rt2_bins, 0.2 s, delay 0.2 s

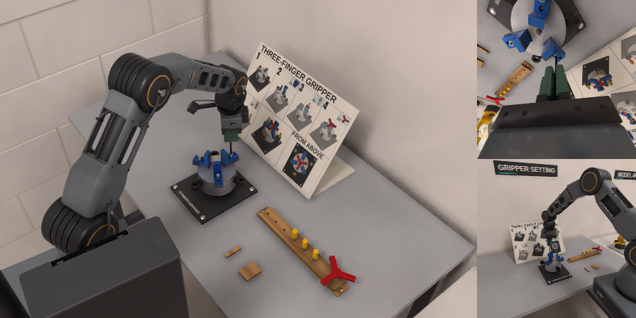R 283 -462 184, 0 0 -100, 91 -42 0, 4. Base. Camera -637 24 1162, 61 -34 -72, -49 -87 -1

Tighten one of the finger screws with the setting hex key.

0 128 128 126 128 128 128 255 128 128 128
